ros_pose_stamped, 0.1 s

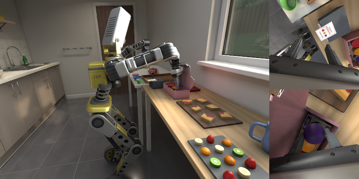R 517 -69 98, 13 -16 -98, -77 -64 0, 59. L 330 229 202, 0 0 -100, 76 -65 0, 66. Base. Camera 59 -967 405, 12 94 -33, 99 -15 -5
right_pose: {position: {x: 0.5165, y: -0.0695, z: 0.0979}, orientation: {x: 0.901, y: -0.422, z: 0.095, w: 0.044}}
right_gripper: {position: 0.0593}
left_pose: {position: {x: 0.3298, y: 0.2294, z: 0.2021}, orientation: {x: -0.907, y: -0.420, z: 0.000, w: 0.002}}
left_gripper: {position: 0.0661}
base: {forward: 0.0000, left: 0.0000, turn_left: 0.000}

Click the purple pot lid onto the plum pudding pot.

right_pose: {position: {x: 0.5151, y: -0.0698, z: 0.0889}, orientation: {x: 0.901, y: -0.422, z: 0.095, w: 0.044}}
right_gripper: {position: 0.0562}
base: {forward: 0.0002, left: 0.0000, turn_left: 0.000}
